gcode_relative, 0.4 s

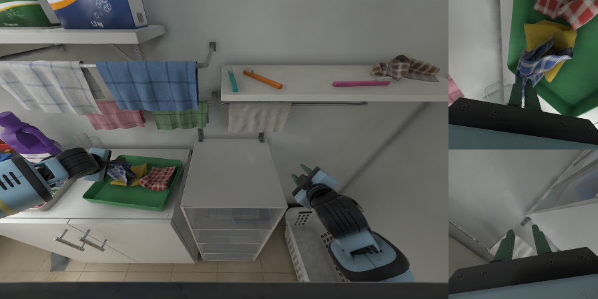R 477 -263 983, 91 -7 -41, -32 52 -79, 35. L 562 473 924, 62 26 -74, -78 9 -62, 7. Base. Head 0 43. Camera 151 0 1398, 73 0 -68, 0 -100 0

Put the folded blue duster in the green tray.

T2 G91 G1 X-28.6 Y3.2 Z-36.1 A-0.4 B-0.6 C0.0 S6.8
